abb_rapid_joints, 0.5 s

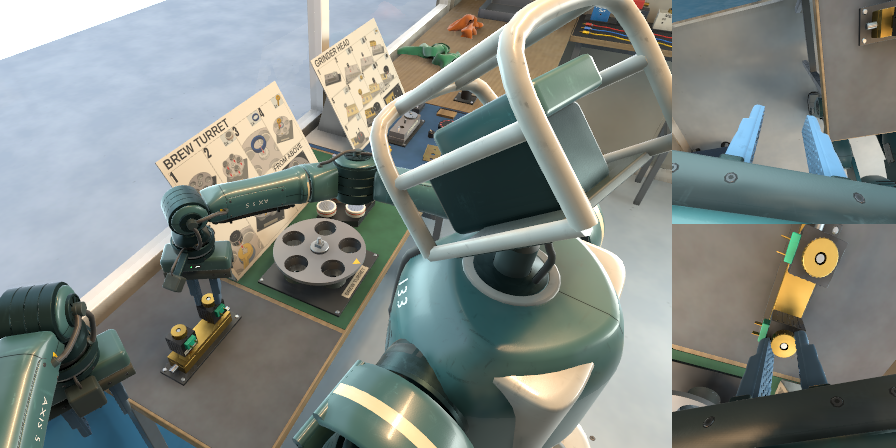R joints 85 -6 -81 61 -99 96 114, 495 91 97, 1 0 -100, 74 67 1, 23. L joints 109 73 -97 114 -81 98 -154, 392 341 170, 0 1 -100, -26 -97 -1, 40. Torso joints 356. Base. Camera -30 390 761, 46 -60 -66, -79 -61 0
T_ROB_R: MoveAbsJ [85.3,-6.2,-81.1,61.1,-99.3,95.6,114.1], vmax, fine, tool0;
T_ROB_R: g_MoveTo 23.2;
T_ROB_L: MoveAbsJ [108.9,72.9,-96.8,113.9,-80.9,98.3,-153.7], vmax, fine, tool0;
T_ROB_L: g_MoveTo 40.4;
Set_torso [356.4];
Set_base [0.0,0.0,0.0];

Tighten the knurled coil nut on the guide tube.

T_ROB_R: MoveAbsJ [85.1,-6.2,-80.8,61.4,-99.7,95.9,125.2], vmax, fine, tool0;
T_ROB_R: g_MoveTo 15.3;
T_ROB_L: MoveAbsJ [109.0,73.0,-96.7,114.0,-80.8,98.3,-153.7], vmax, fine, tool0;
Set_base [-0.2,-0.2,0.0];
